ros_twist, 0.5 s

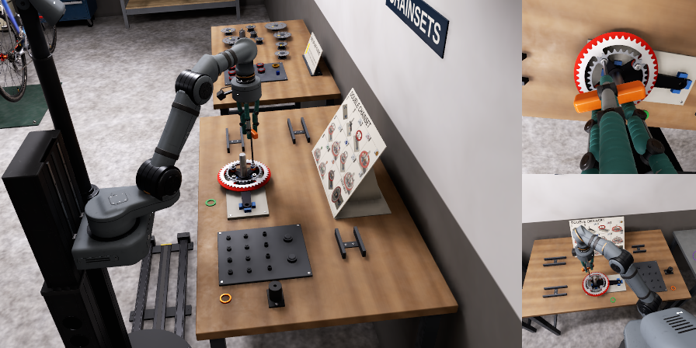R 488 377 190, 0 1 -100, 80 -60 -1, 27. Base. Camera 455 -1169 1070, 3 82 -57, 100 -8 -5

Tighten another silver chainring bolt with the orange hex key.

twist: {linear: {x: 0.000, y: 0.010, z: 0.000}, angular: {x: -0.01, y: 0.02, z: -1.76}}
gripper: {position: 0.000}
cmd_vel: {linear: {x: 0.000, y: 0.000}, angular: {z: 0.000}}
